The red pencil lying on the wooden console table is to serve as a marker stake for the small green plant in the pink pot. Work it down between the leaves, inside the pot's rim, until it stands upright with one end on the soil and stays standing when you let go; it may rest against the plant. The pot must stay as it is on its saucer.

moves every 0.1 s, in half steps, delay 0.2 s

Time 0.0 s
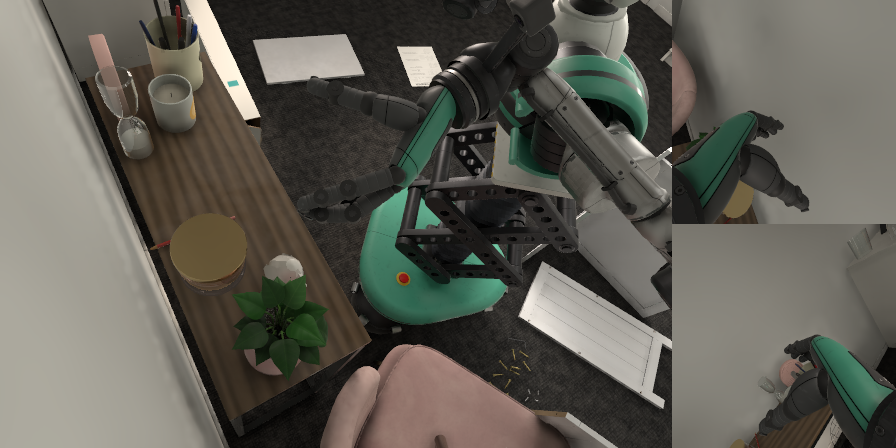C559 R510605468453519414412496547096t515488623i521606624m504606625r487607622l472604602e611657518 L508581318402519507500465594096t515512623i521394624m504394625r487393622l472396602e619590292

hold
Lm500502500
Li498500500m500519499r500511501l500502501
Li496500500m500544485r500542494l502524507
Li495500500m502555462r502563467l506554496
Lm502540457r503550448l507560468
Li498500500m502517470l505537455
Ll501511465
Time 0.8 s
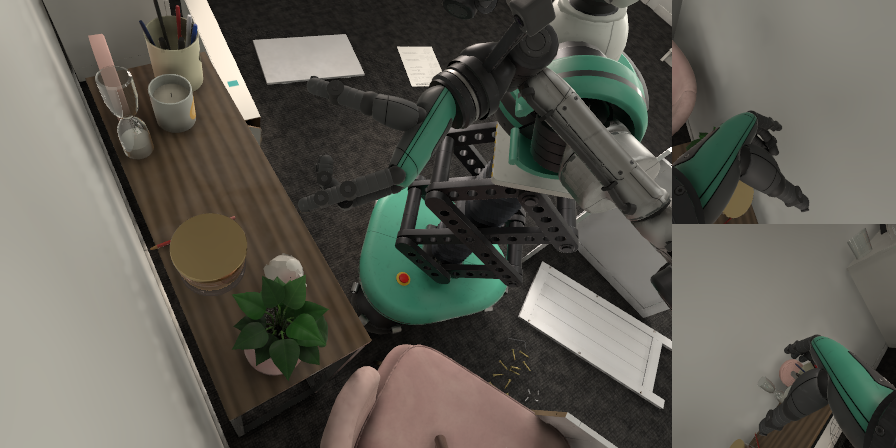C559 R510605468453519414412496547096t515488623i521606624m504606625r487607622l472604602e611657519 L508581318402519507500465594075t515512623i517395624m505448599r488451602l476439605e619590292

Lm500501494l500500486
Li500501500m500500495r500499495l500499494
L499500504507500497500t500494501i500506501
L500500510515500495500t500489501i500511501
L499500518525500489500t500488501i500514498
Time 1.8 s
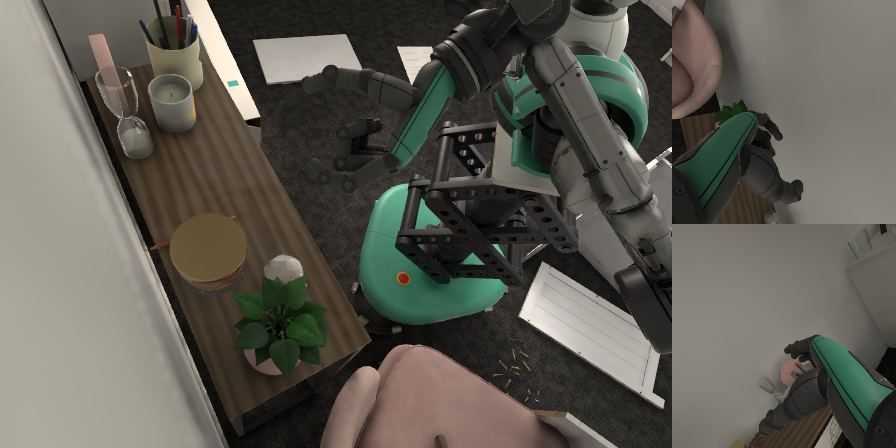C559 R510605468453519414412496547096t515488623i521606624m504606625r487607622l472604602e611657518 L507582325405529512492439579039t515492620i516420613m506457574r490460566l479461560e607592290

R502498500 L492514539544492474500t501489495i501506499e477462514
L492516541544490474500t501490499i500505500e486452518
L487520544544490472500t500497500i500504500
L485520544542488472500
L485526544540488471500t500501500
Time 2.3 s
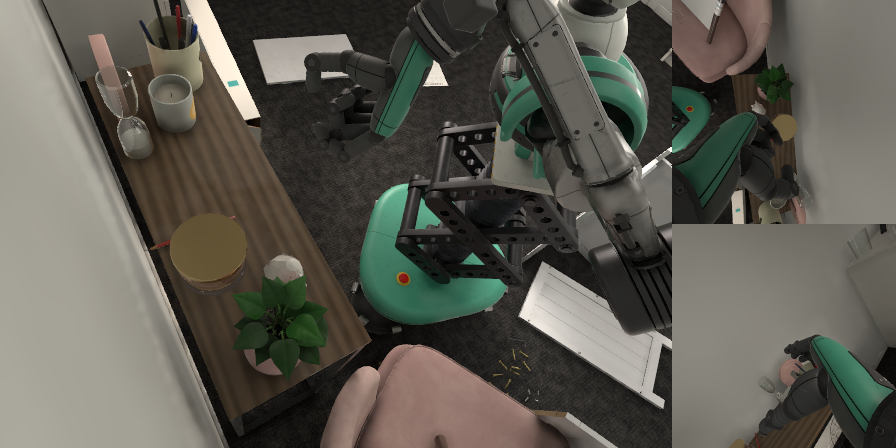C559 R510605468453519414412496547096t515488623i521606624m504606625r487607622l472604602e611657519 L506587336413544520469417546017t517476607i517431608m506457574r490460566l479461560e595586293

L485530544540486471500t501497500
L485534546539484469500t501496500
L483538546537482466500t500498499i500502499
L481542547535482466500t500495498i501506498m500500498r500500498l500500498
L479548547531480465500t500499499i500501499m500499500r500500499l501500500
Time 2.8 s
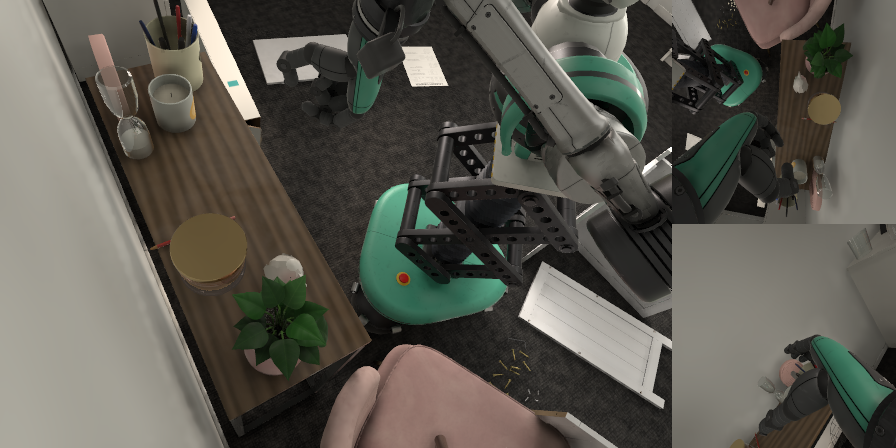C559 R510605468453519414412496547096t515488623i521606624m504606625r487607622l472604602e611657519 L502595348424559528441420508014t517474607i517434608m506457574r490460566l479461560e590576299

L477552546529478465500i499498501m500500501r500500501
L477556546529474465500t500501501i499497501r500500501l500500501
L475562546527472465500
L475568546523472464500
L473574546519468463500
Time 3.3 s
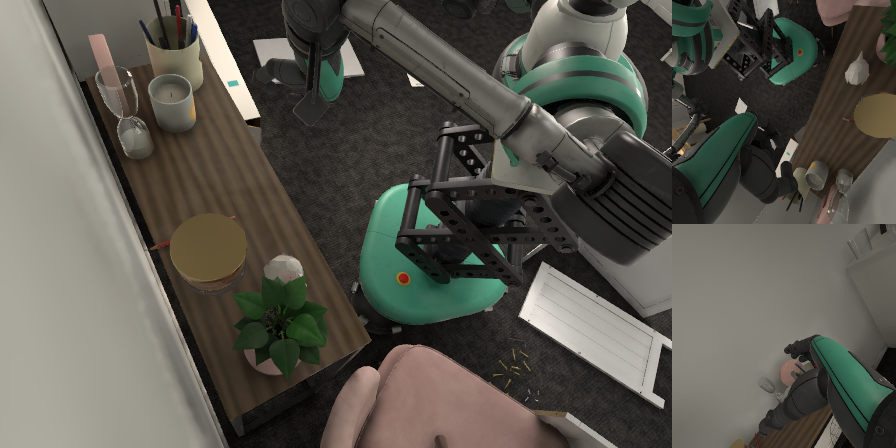C559 R510605468453519414412496547096t515488623i521606624m504606625r487607622l472604602e611657519 L497610361440573532420446473012t517472606i517434608m506457574r490460566l479461560e579572306

L473576544517466465500
L472580539514464468500
L473584535510460469500
L474588530507456473500
L475590526505454476500
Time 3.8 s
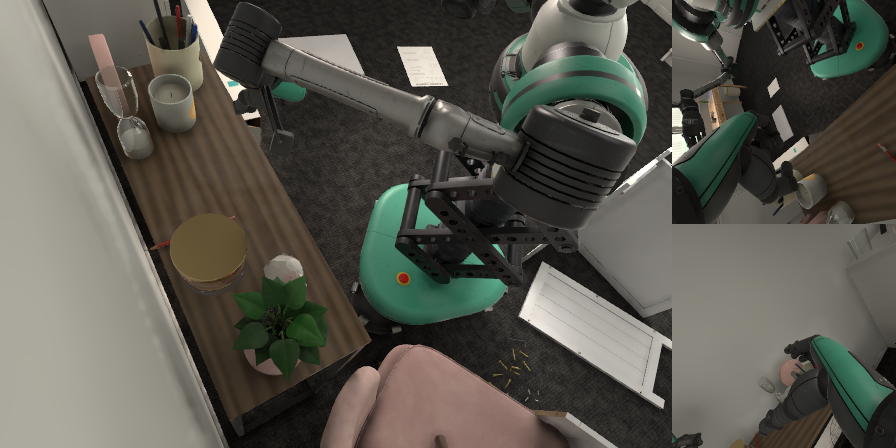C559 R510605468453519414412496547096t515488623i521606624m504606625r487607622l472604602e611657519 L490630372457586529421481441012t517472606i517434608m506457574r490460566l478461560e566573314

L478588520504452480500
L481588515501450484500
L482586507500448488500
L484582499497448493500
L487578493496448499500
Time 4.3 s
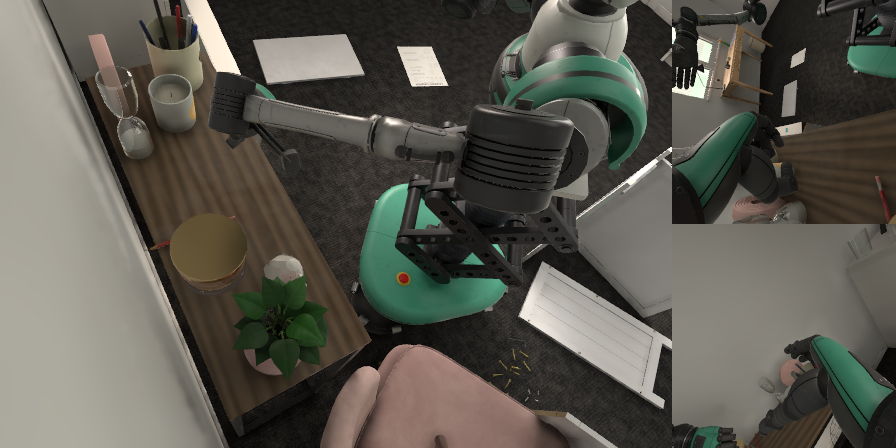C559 R510605468453519414412496547096t515488623i521606624m504606625r487607622l472604602e611657519 L484654377466593516452497412012t517472606i517434608m506457574r490460566l478461560e557578319

L490576488495448503500
L493572482496448509500
L494568476495448513500
L498564471497448518500
L500560467496450522500
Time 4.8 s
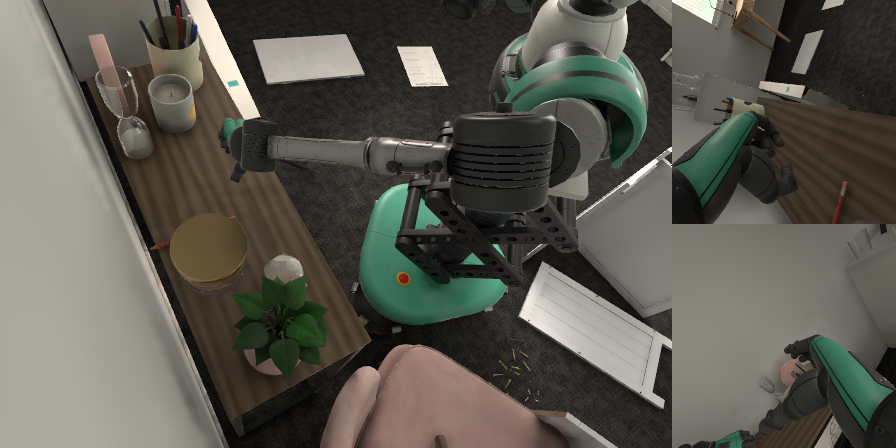C559 R510605468453519414412496547096t515488623i521606624m504606625r487607622l472604602e611657519 L481674374463593496499496400012t517472606i517434608m506457574r490460566l478461560e556580319

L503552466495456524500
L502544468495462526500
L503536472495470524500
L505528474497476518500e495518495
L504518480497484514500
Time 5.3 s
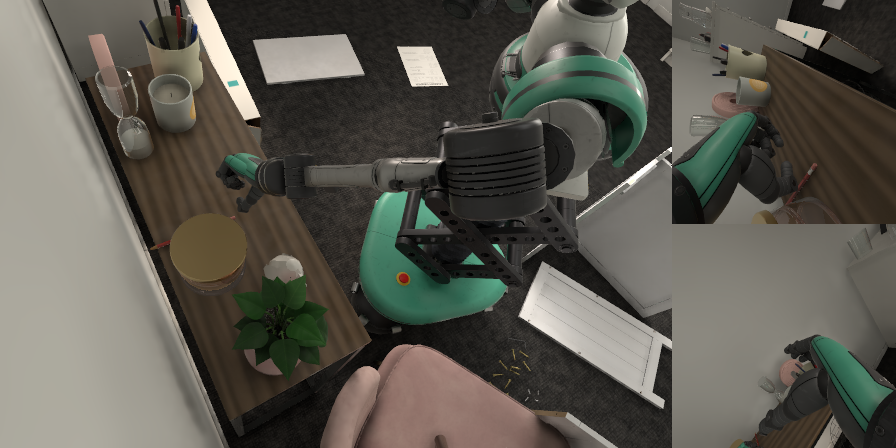C559 R510605468453519414412496547096t515488623i521606624m504606625r487607622l472604602e611657519 L480688365452584476540497408012t517472606i517434608m506457574r490460566l479461560e555582319

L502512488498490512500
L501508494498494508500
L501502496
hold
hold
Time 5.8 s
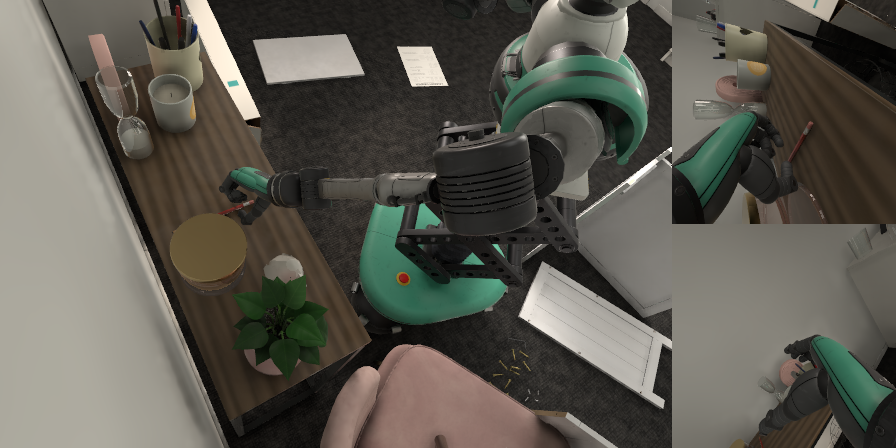C559 R510605468453519414412496547096t515488623i521606624m504606625r487607622l472604602e611657519 L481692361447579469550500414012t517472606i517434608m506457574r490460566l478461560e554587317

L502498502500498498500
L509502516503494494500
L517508528506492491500
L519508528512492480500
L516506523518494471500
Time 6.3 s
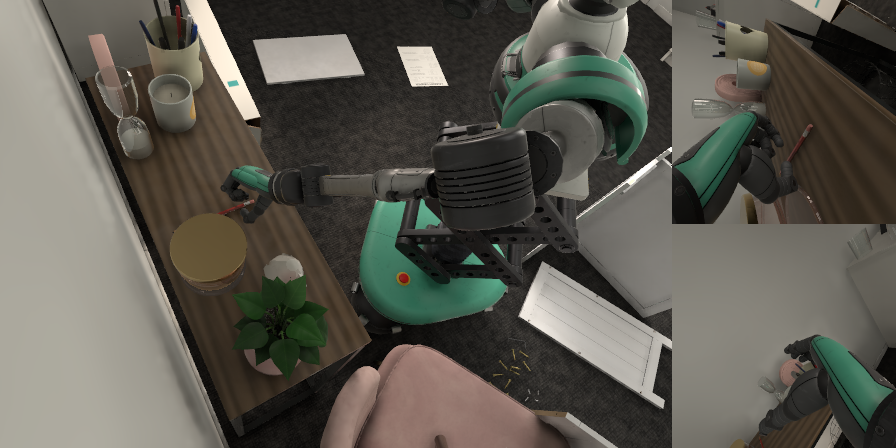C559 R510605468453519414412496547096t515488623i521606624m504606625r487607622l472604602e611657519 L482693363450581469553500415012t517472606i517434608m506457574r490460566l478461560e554586318

L509504516521498465500
L506506509524502462500
L503504505523504464500
L502504500520504469500
L500502500515504476500
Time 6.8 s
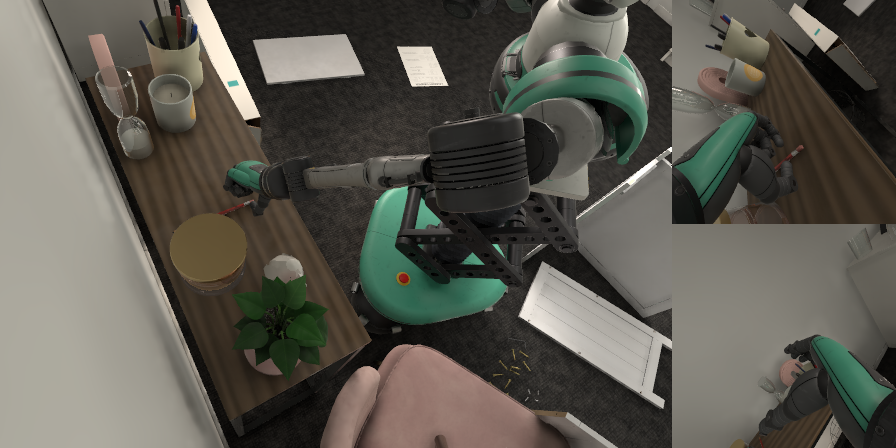C559 R510605468453519414412496547096t515488623i521606624m504606625r487607622l472604602e611657519 L486695368476596484555500416012t517472606i517434608m506457574r490460566l479461560e552584321

L500500500512504480500
L500500500509502485500
L498500498506500491500
hold
hold
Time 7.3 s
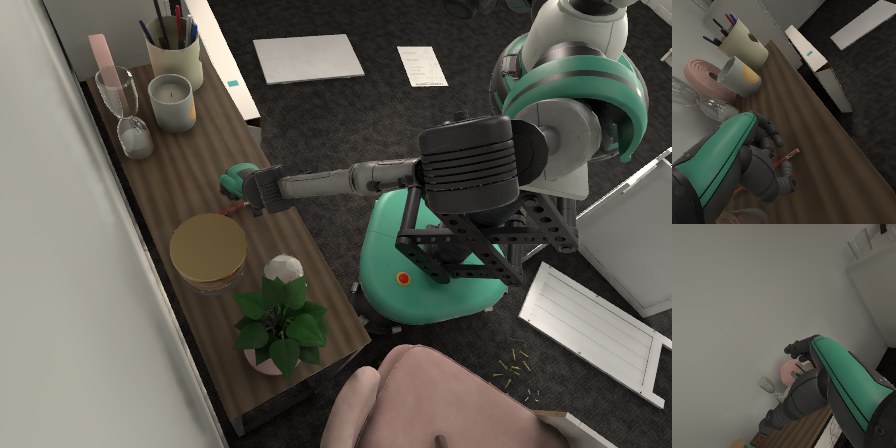C559 R510605468453519414412496547096t515488623i521606624m504606625r487607622l472604602e611657519 L487696369494600496552500415012t517472606i517434608m506457574r490460566l478461560e550586322

hold
L500500500
L498504502
L496506501
L496508501
L496508501500502500500
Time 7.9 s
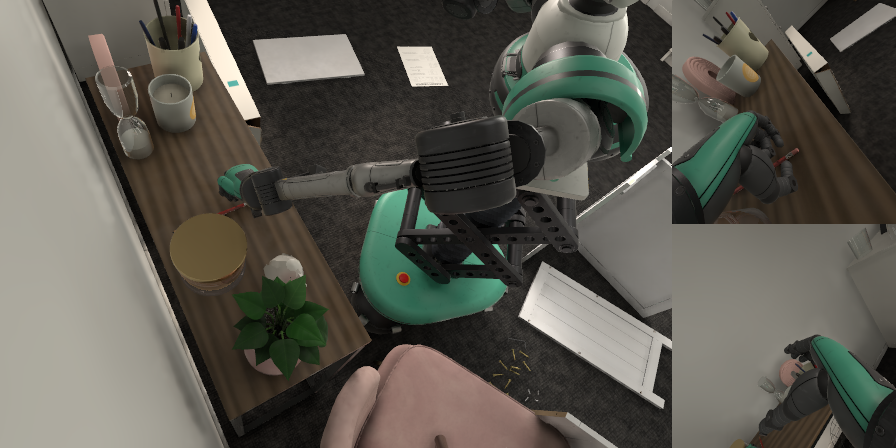C559 R510605468453519414412496547096t515488623i521606624m504606625r487607622l472604602e611657519 L486697369496600497552500415012t517472606i517434608m506457574r490460566l478461560e550587322

L496508501
L494508501
L496510501
L500510500
L500508500
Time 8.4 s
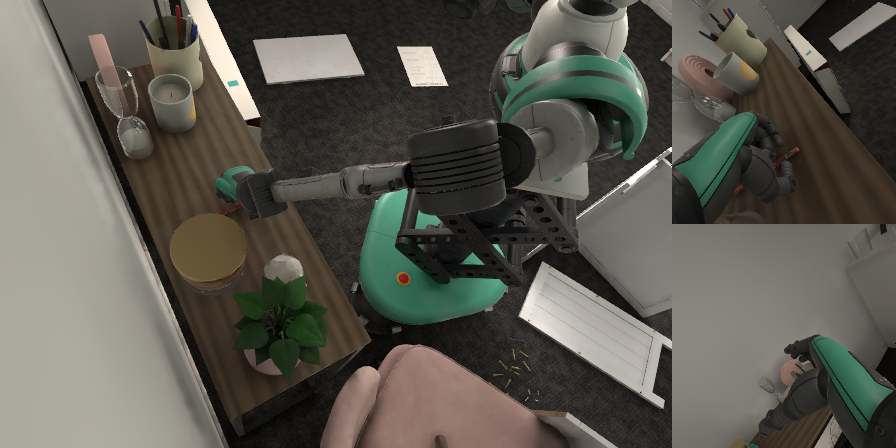C559 R510605468453519414412496547096t515488623i521606624m504606625r487607622l472604602e611657519 L485700369496600497552499414012t517472606i517434608m506457574r490460566l478461560e548589323

L500510500
L500510500
L500510500
L500510500
L500498500i500499501
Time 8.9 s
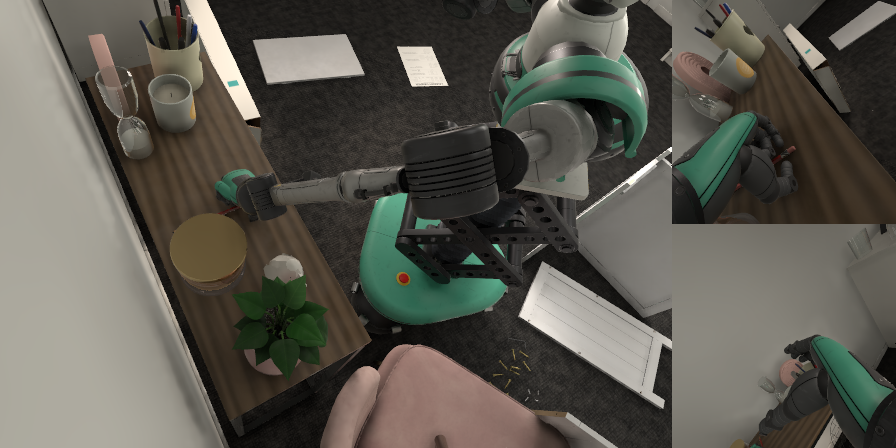C559 R510605468453519414412496547096t515488623i521606624m504606625r487607622l472604602e611657519 L485702369496600497552500414012t517472606i517434607m506457574r490460566l478461560e548592323

L502498498
hold
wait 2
L500500500
Lt500499500i500501500
Lt500495500i500505500
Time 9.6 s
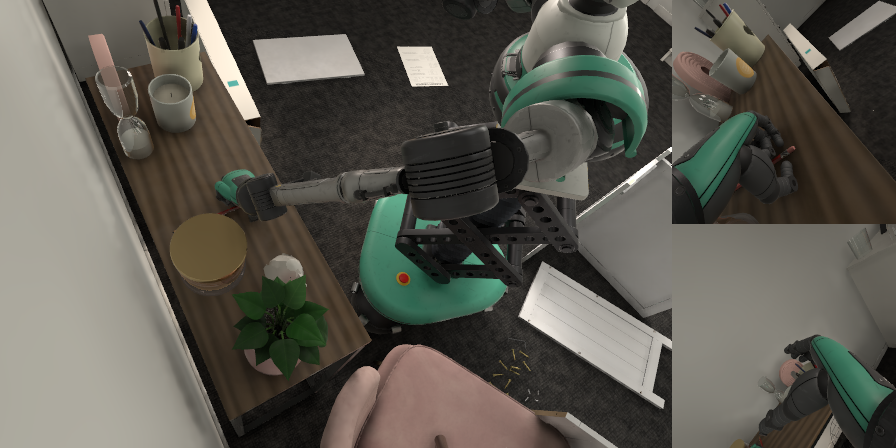C559 R510605468453519414412496547096t515488623i521606624m504606625r487607622l472604602e611657519 L485702369496600497552500414012t517472606i518434608m506457574r490460566l479461560e548592323

hold
Li500505500
Li500505500
Lt500499500i500505500
Lt500498500i500505500
Lt500497500i500505500
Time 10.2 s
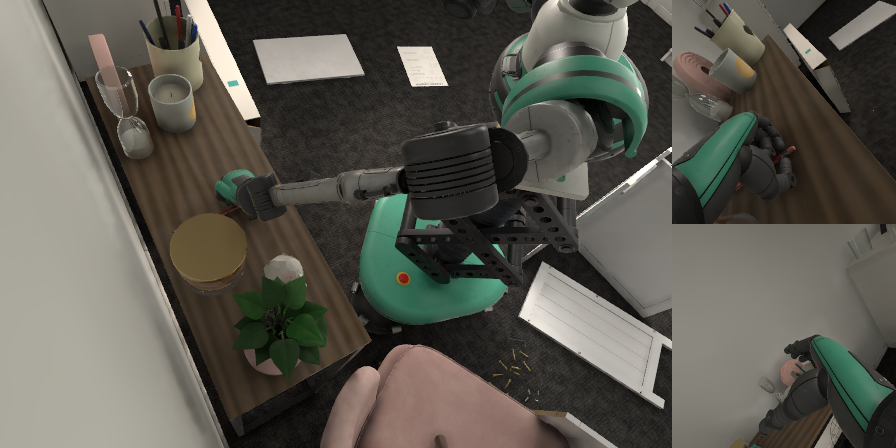C559 R510605468453519414412496547096t515488623i521606624m504606625r487607622l472604602e611657519 L485702369496600497552500414004t517467606i518440608m506457574r490460566l479461560e548592323

Lt500497500i500505500
Lt500497500i500505500
Lt500501500i500501500
Lt501499498i501502498m500499499r500500499l500500499
Lm500500497r500500497l501500497
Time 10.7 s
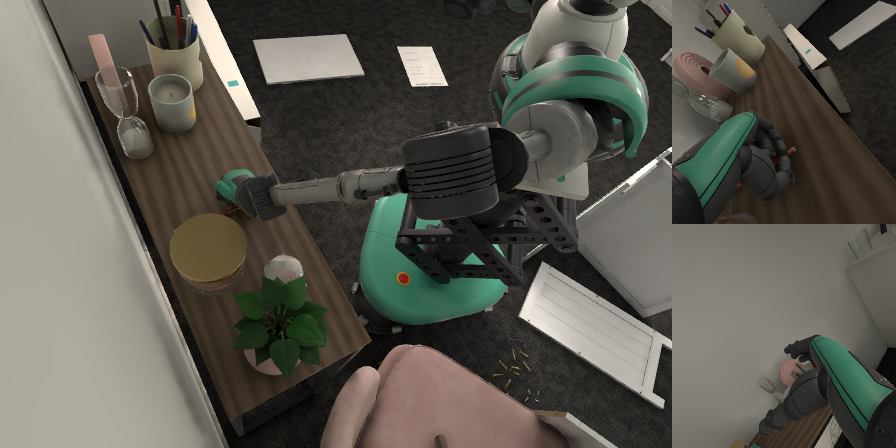C559 R510605468453519414412496547096t515488623i521606624m504606625r487607622l472604602e611657519 L485702369495600497552500414000t517464607i519446608m506457574r490460566l479461560e548592323

L500502500t500497499i500503499m500500497
Lt500497499m500500497r500500497l501500497
Lm500500497r500500497
Lm500500497l500499498
Lr500499498
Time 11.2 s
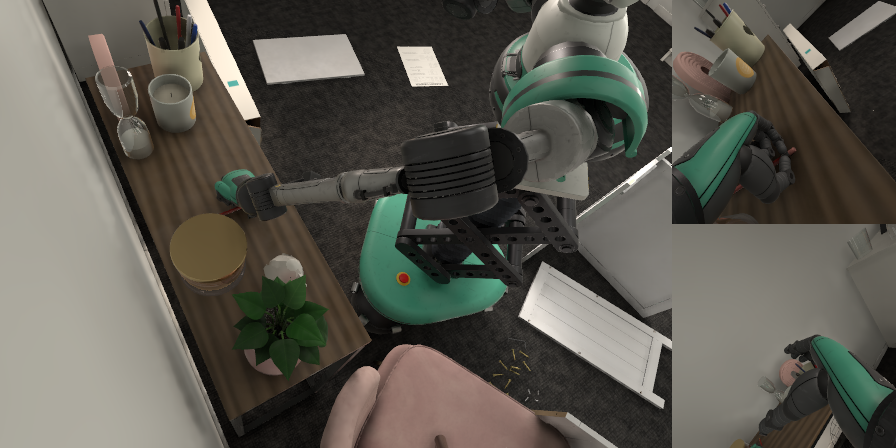C559 R510605468453519414412496547096t515488623i521606624m504606625r487607622l472604602e611657519 L485702369496600497552500414000t517465606i519447608m506457571r490460563l479461557e548592323

L498496500502498498500
L496486501504498499500
L491470506509496498500
L486456508511492494500
L482438507516488491500
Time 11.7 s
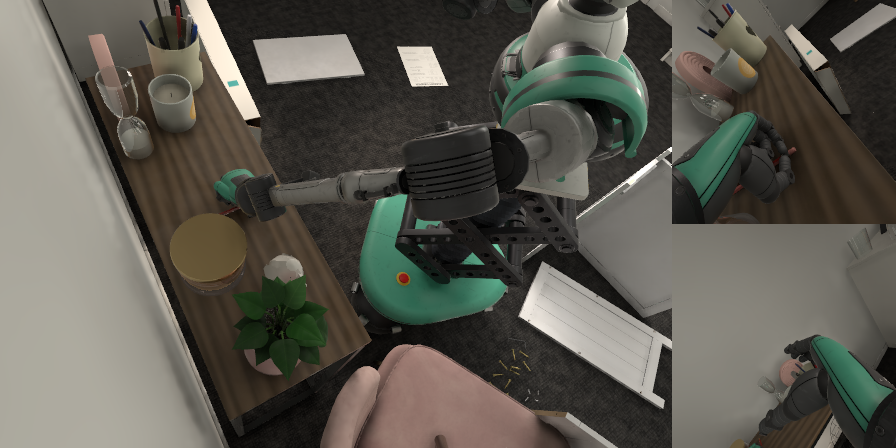C559 R510605468453519414412496547096t515488623i521606624m504606625r487607622l472604602e611657519 L484701369496600498552501415000t517465606i519447608m506457568r490459560l479460555e548592323

L481424504520488490500
L480410498525486489500
L479400494527482487500
L485394485529480485500
L490394478529482485500
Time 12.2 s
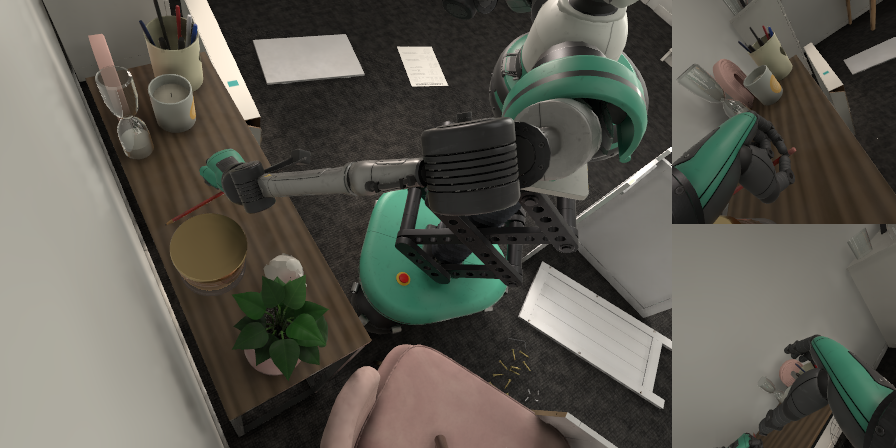C559 R510605468453519414412496547096t515488623i521606624m504606625r487607622l472604602e611657519 L480684371503599515561510422000t517465606i519447608m506457568r490459560l479460555e552585321

L494396470529482485500
L497398465529480485500
L502400458529482487500
L508402451529482487500
L513406445529482485500
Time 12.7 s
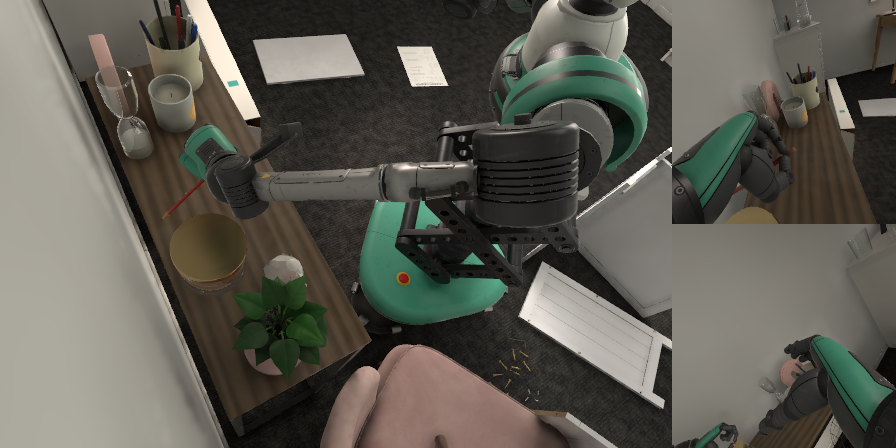C559 R510605468453519414412496547096t515488623i521606624m504606625r487607622l472604602e611657519 L477655366509590543576521439000t517465606i519447608m506457568r490459560l479460555e561578315

L515410442529482485500
L519414436529482485500
L521418433529482485500
L526422430529482485500
L529426426529482485500
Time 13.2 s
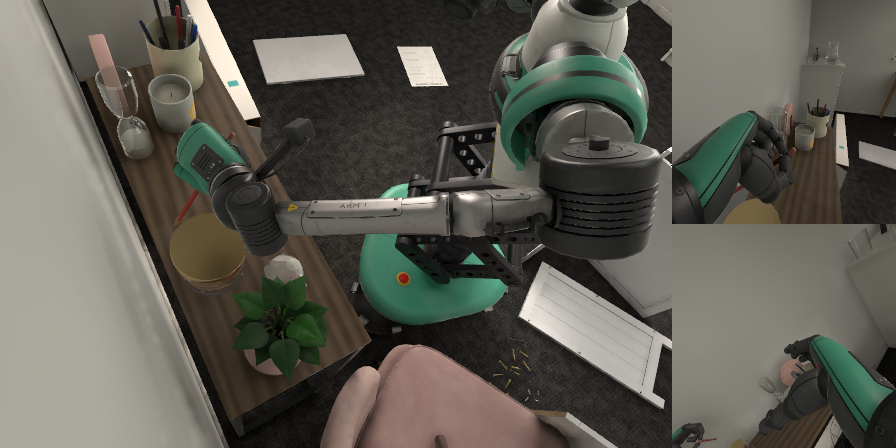C559 R510605468453519414412496547096t515488623i521606624m504606625r487607622l472604602e611657519 L481629352509573568588526460000t517465606i519447608m506457568r490459560l479460555e575574306

L531432423531482488500
L534438421531480488500
L536446421529482485500
L538452422529482485500
L538462422529482485500
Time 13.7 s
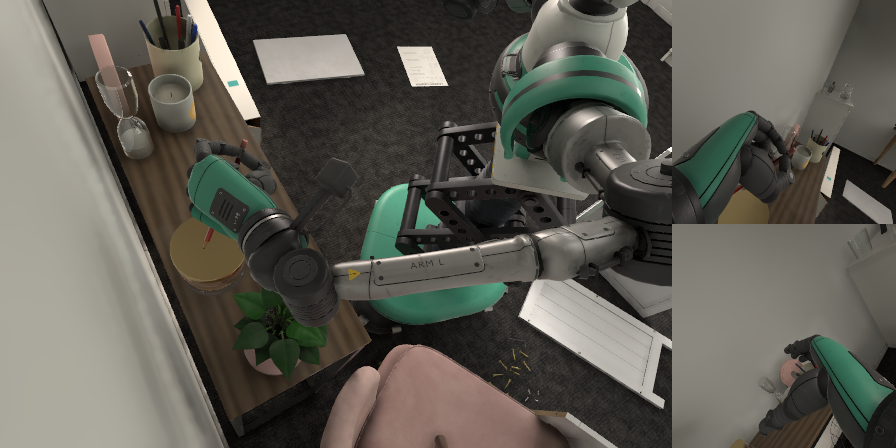C559 R510605468453519414412496547096t515488623i521606624m504606625r487607622l472604602e611657519 L489609333502550587596523484000t517465606i519447608m506457568r490459560l479460555e590572301

L540470422531482488500
L539478424531482488500t500498500i501503498m500499499
L540488428529482487500
L537496436527482487500
L533502447525484489500
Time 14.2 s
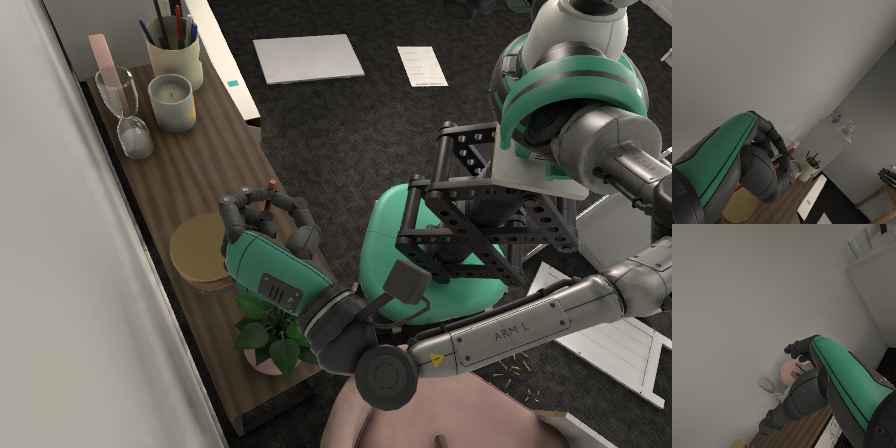C559 R510605468453519414412496547096t515488623i521606624m504606625r487607622l472604602e611657519 L499598312491524597599512506000t517465606i519447608m506456568r490459560l479460555e601571300

L526508460520488492500
L518508473513492494500
L509506485507496497500
L503502494
hold
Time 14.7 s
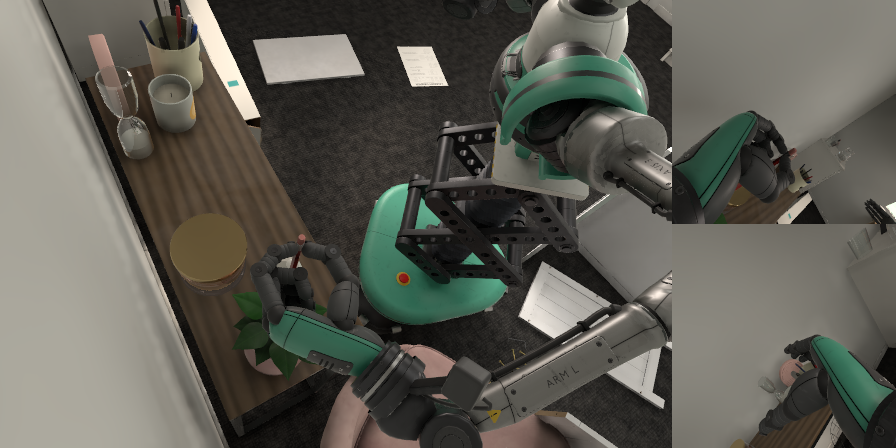C559 R510605468453519414412496547096t515488623i521606624m504606625r487607622l472604602e611657519 L506598299479505598598501521000t517465607i519447608m506456567r490459560l479460555e607571299

L500500500500500500500
hold
L498506500
L496514501500500498500
L494520501498500498500
L494522499
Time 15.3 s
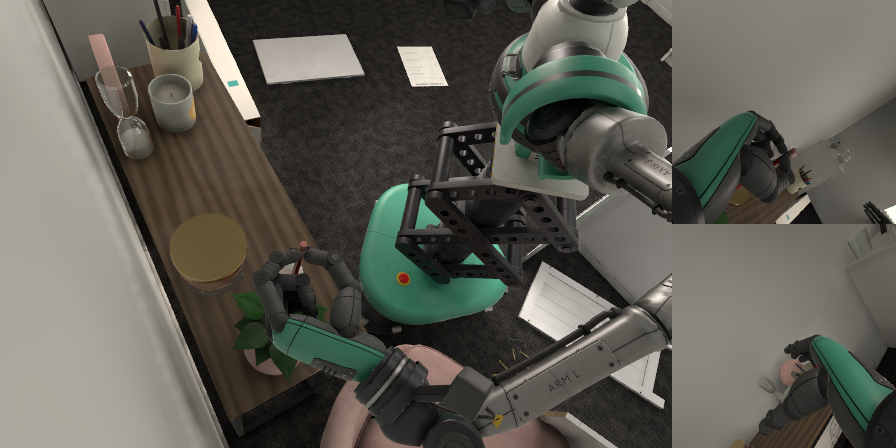C559 R510605468453519414412496547096t515488623i521606624m504606625r487607622l472604602e611657519 L506599299479504598598500521000t517465607i519447608m506456567r490459560l479460555e607571299

L496526499498504498500
L498534500500506498500
L498540500500510500500
L500548500500512500500
L498552500500514500500
